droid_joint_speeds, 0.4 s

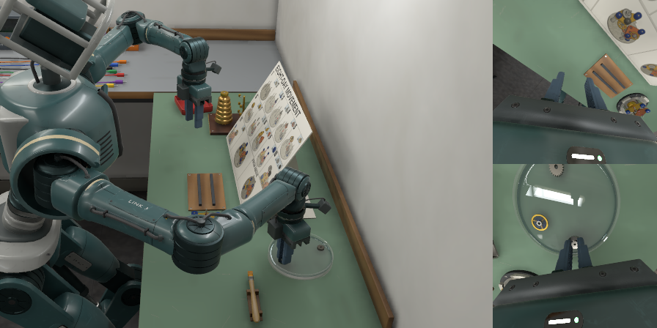R joints 84 41 -91 86 -94 85 25, 522 -222 27, 0 1 -100, 34 -94 -1, 11. L joints 104 62 -91 124 102 -95 -93, 362 235 147, 0 0 -100, 41 -91 0, 40. Torso joints 330. Base. Camera 201 -1179 935, 18 82 -55, 98 -19 5

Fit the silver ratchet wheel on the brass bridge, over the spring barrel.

[0.10, 0.02, 0.05, 0.10, 0.06, 0.12, 0.07, 1.00, 0.00, 0.00, 0.00, 0.00, 0.00, 0.00, 0.00, 0.64, 0.000, 0.000, 0.000, 0.000]
